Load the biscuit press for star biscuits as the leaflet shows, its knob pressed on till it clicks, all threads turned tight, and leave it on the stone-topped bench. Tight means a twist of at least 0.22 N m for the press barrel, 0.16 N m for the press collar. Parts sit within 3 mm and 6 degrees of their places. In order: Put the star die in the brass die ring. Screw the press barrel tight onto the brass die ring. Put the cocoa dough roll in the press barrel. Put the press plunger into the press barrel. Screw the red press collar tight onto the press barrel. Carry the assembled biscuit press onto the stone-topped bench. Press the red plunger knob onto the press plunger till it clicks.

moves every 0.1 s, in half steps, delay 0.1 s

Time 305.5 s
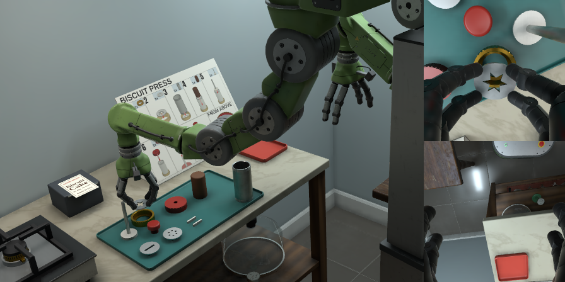C527 R577685635500600500421500438126t518426647i518574647m482574647r482426647e618650576 L426722598500600500403500476024t519520646i518479646m482477646r482525647e489659554

L502496499501500502500
hold
hold
hold
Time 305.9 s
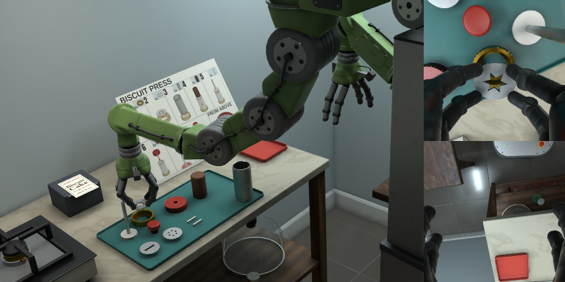C527 R578685635500600500421500438126t518426647i518574647m482574647r482426647e618650576 L426722598500600500403500476024t519520646i518479646m482477646r482525647e489659554

hold
L504498501
hold
hold
hold
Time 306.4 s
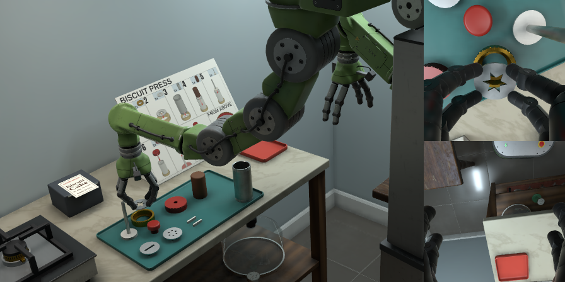C527 R578685635500600500421500438126t518426647i518574647m482574647r482426647e618650576 L426722598500600500403500476024t519520646i518479646m482477646r482525647e490659554

L502512495
L504526492
L504532492
L503526497
L502520499
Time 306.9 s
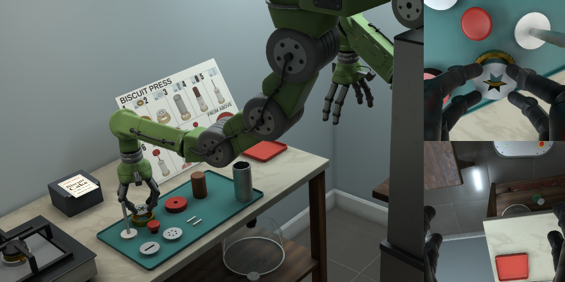C527 R578685635500600500421500438126t518426647i518574647m482574647r482426647e618650576 L426727597500600500403500476024t519520646i518479646m482477646r482525647e490660554

L504516499
hold
hold
hold
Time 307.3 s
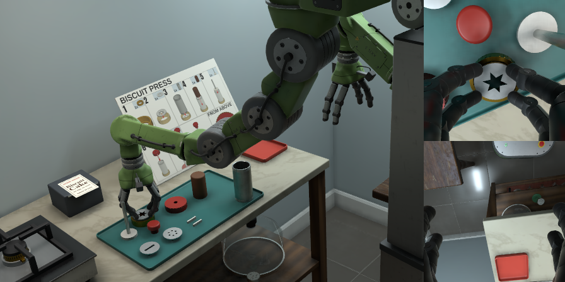C527 R578685635500600500421500438126t518426647i518574647m482574647r482426647e618650576 L426730597500600500403500476024t519520646i518479646m482477646r482525647e490661554

Lt499493497i500513495m500515495r500483494
Lt499500499i500504498m500506498r500492497
Lt499508501i500494500m500496500r500502499
Lt500511501i500490501m500492500r500506500
Lt500511501i500489501m500491500r500507500
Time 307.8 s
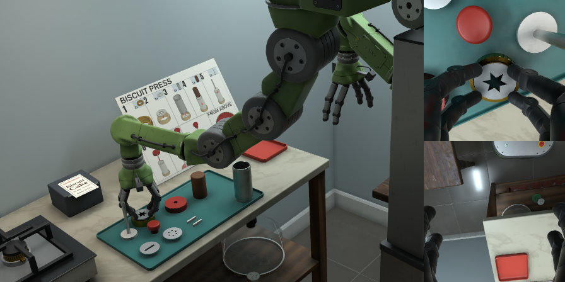C527 R578685635500600500421500438126t518426647i518574647m482574647r482426647e618650576 L426730597500600500403500476030t518523646i518478646m482477646r482525646e490661554

Lt500505500i500493500r500505500
Lt500501500i500498500m500498500r500502500
hold
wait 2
L513476502
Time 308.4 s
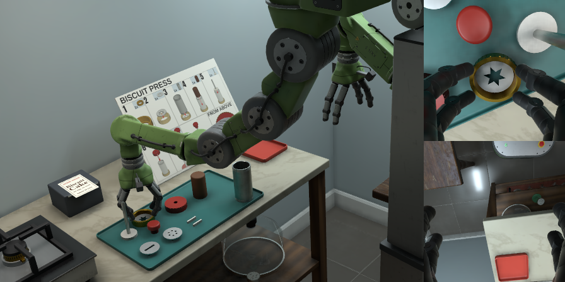C527 R578685635500600500421500438126t518426647i518574647m482574647r482426647e618650576 L426730597500600500403500476045t518530646i518469646m482470646r482531647e490661554

L530452506500498500500t500503500i500497500m500497500r500503500
L559438515500488500500t500506500i500494500m500494500r500505500
L582436521499476498500t500505500i500495500
L599440526499462498500
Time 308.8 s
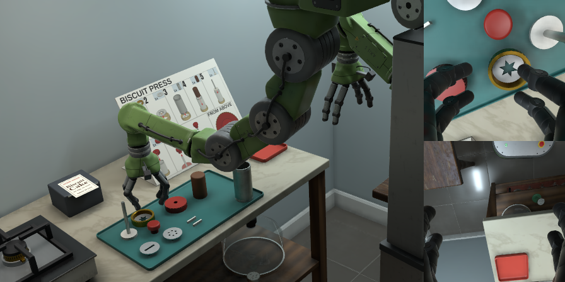C527 R577685635500600500421500438126t518426647i518574647m482574647r482426647e618650576 L434721599499600500404499471052t518534646i518466646m482466646r482534647e495663553

L604446528499452498500
L608454527499446498500
L608456529499442498500
L611460530499442498500
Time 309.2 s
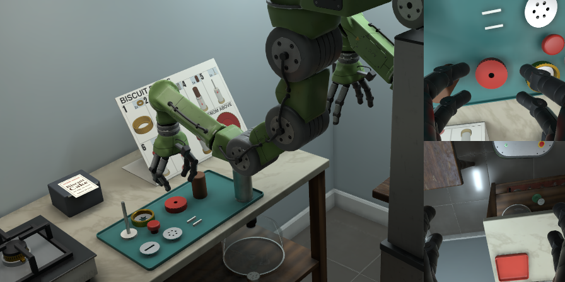C527 R578685635500600500421500438126t518426647i518574647m482574647r482426647e618650576 L455710605499600500420499441055t518536646i518465646m482464646r482535646e506666551

L611462530499444498500
L613466529501444497500e543488495
L613470529501444497500e542478493
L609474526499444498500e538476495
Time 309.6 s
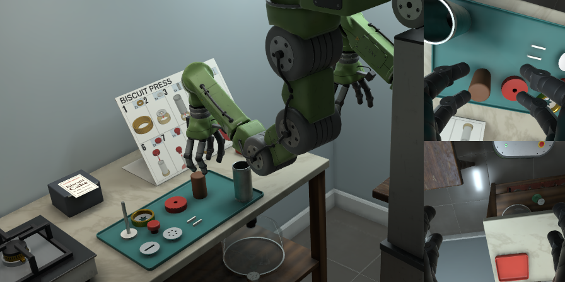C527 R578685635500600500421500438126t518426647i518574647m482574647r482426647e618650576 L477703611499600500449500414055t518536646i518465646m482464646r482535646e516667550

L600480523499446498500e533482497
L579490518501454497500e525488497
L556500514501466497500e516498498
L528504507501482497500e506498500
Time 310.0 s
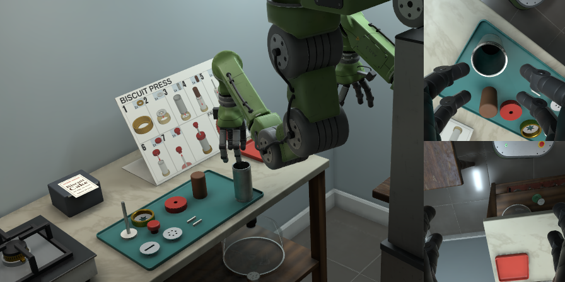C527 R578685635500600500421500438126t518426647i518574647m482574647r482426647e618650576 L496700615499600500482500402055t518536646i518465646m482464646r482535646e524663549

Le503500501
hold
L501498497
L503500497500500500500
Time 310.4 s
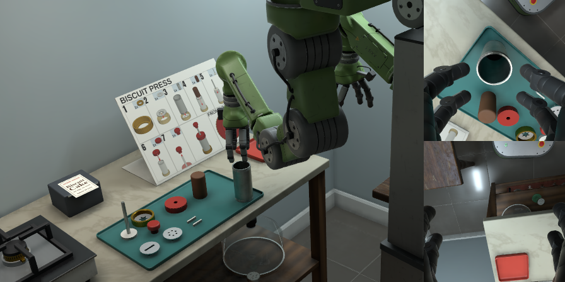C527 R578685635500600500421500438126t518426647i518574647m482574647r482426647e618650576 L498700616500600500487500401055t518536646i518465646m482464646r482535646e524663548

L505514496
L506532498e504512492
L504548499e504516492
L501556497
